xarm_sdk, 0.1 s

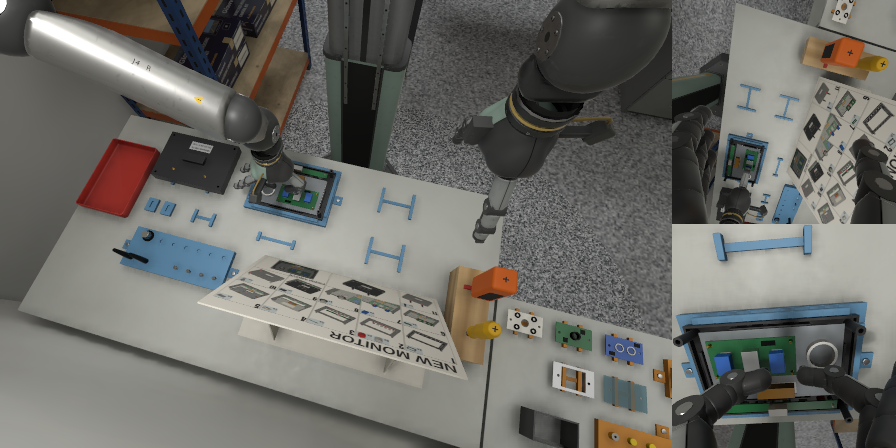R 334 -104 64, 1 1 -100, 1 -100 -1, 20, tips 0 -20 129, 23 103 129, 0 18 131, -23 103 129. L 382 261 371, -1 1 -100, 98 19 -1, 126, tips 0 76 145, 23 -74 147, 0 -74 147, -23 -74 147. Base. Camera 642 134 789, -33 -11 -94, -27 96 -2
right.set_servo_cartesian([333.5, -104.2, 64.1, -179.7, -0.7, 0.8])
right.set_gripper_position(137)
right.move_thumb(0.0, -19.7, 129.0)
right.move_index(23.0, 102.7, 129.2)
right.move_middle(0.0, 18.4, 130.7)
right.move_ring(-23.0, 103.0, 128.7)
left.set_servo_cartesian([382.5, 261.4, 371.2, -179.5, -0.5, 100.8])
left.set_gripper_position(850)
left.move_thumb(0.0, 75.7, 144.9)
left.move_index(23.0, -74.1, 146.5)
left.move_middle(0.0, -74.1, 146.5)
left.move_ring(-23.0, -74.1, 146.5)
base.move(0.0, 0.0, 0.0)

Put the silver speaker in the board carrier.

right.set_servo_cartesian([353.3, -136.5, 71.6, -179.8, -0.6, -1.7])
right.set_gripper_position(153)
right.move_thumb(0.0, -21.1, 129.1)
right.move_index(23.0, 102.6, 129.3)
right.move_middle(0.0, 19.5, 130.7)
right.move_ring(-23.0, 102.9, 128.8)
left.set_servo_cartesian([382.3, 261.2, 371.2, -179.5, -0.6, 100.8])
